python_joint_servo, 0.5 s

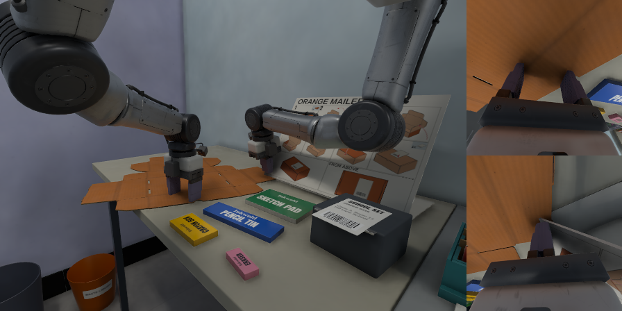R joints 0 -9 6 96 -21 -97 8, 392 -245 35, -6 -20 -98, -27 -94 20, 0. L joints 41 17 -83 78 46 -73 -13, 439 48 15, 0 0 -100, -98 -20 0, 66. Torso joints 497. Base. Camera -85 368 260, 70 -67 -23, -69 -72 1
right.servo_j([0.004, -0.153, 0.099, 1.676, -0.358, -1.699, 0.142])
right.gripper.move(0.000)
left.servo_j([0.723, 0.296, -1.455, 1.358, 0.797, -1.277, -0.232])
left.gripper.move(0.066)
torso.move(0.497)
base.move(0.000, 0.000, 0.000)

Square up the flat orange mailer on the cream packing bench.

right.servo_j([0.034, -0.137, 0.113, 1.638, -0.352, -1.692, 0.138])
left.servo_j([0.682, 0.302, -1.460, 1.372, 0.758, -1.271, -0.155])
left.gripper.move(0.067)
torso.move(0.496)
